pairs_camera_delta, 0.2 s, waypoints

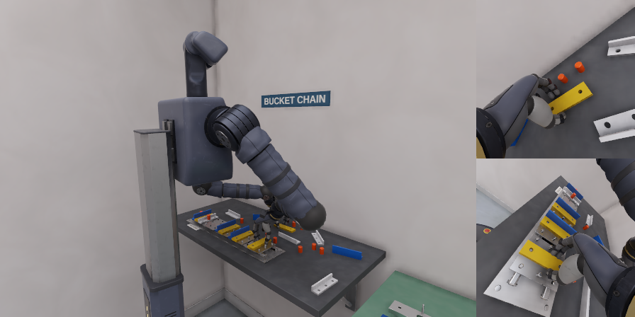R 107 361 1222, 1 98 18, -66 -12 74, 28, tips 15 24 124, 24 67 125, 7 67 125, -10 42 56, -22 41 51. L 227 343 1440, 3 98 19, -72 15 -67, 42, tips 15 -19 124, 23 -75 125, 6 -75 125, -10 -40 66, -21 -39 59. Base. Camera 617, -2 -98 -18

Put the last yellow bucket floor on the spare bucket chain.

R: position x=+1 y=+1 z=+0 rotation rx=+0.0 ry=+0.1 rz=+0.0 grip=-15 thumb thumb_x=+2 thumb_y=+24 thumb_z=-7 index index_x=-2 index_y=-11 index_z=-3 middle middle_x=-1 middle_y=-12 middle_z=-5 ring ring_x=+0 ring_y=+0 ring_z=+0 little little_x=+1 little_y=-1 little_z=+1 | L: position x=+0 y=+3 z=+1 rotation rx=+0.0 ry=+0.0 rz=-0.1 grip=-8 thumb thumb_x=+0 thumb_y=-4 thumb_z=+0 index index_x=+0 index_y=+5 index_z=+0 middle middle_x=+0 middle_y=+5 middle_z=+0 ring ring_x=+0 ring_y=+0 ring_z=+0 little little_x=+0 little_y=+0 little_z=+0 | base forward=+0 left=+0 turn_left=+0.0
